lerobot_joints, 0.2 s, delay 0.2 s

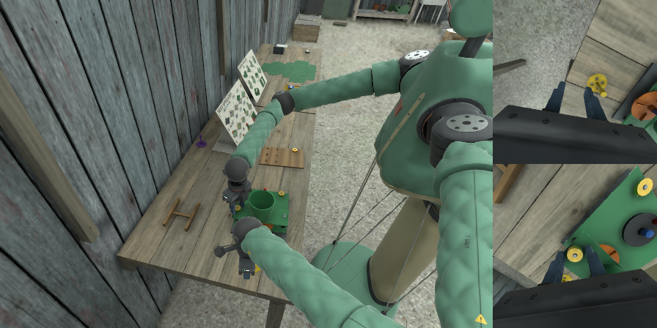R joints 67 5 -87 90 67 -90 113, 670 240 122, 0 -1 -100, -50 -87 0, 39. L joints 70 80 -95 120 74 -70 54, 571 479 121, 0 -1 -100, 19 -98 1, 36. Torso joints 810. Base. Camera 484 890 944, 17 -73 -66, -97 -24 2
{"right_j1.pos": 67.0, "right_j2.pos": 5.5, "right_j3.pos": -87.2, "right_j4.pos": 89.5, "right_j5.pos": 66.5, "right_j6.pos": -90.2, "right_j7.pos": 113.4, "right_grip.pos": 36, "left_j1.pos": 70.4, "left_j2.pos": 79.6, "left_j3.pos": -95.3, "left_j4.pos": 119.7, "left_j5.pos": 73.8, "left_j6.pos": -70.1, "left_j7.pos": 53.8, "left_grip.pos": 33, "t1.pos": 810.3, "forward.pos": 0.0, "left.pos": 0.0, "turn_left.pos": 0.0}

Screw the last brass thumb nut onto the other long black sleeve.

{"right_j1.pos": 68.3, "right_j2.pos": 7.8, "right_j3.pos": -86.3, "right_j4.pos": 93.7, "right_j5.pos": 68.1, "right_j6.pos": -91.9, "right_j7.pos": 110.2, "right_grip.pos": 36, "left_j1.pos": 70.4, "left_j2.pos": 79.6, "left_j3.pos": -95.3, "left_j4.pos": 119.8, "left_j5.pos": 73.8, "left_j6.pos": -70.1, "left_j7.pos": 53.9, "left_grip.pos": 33, "t1.pos": 810.2, "forward.pos": 0.0, "left.pos": 0.0, "turn_left.pos": 0.0}
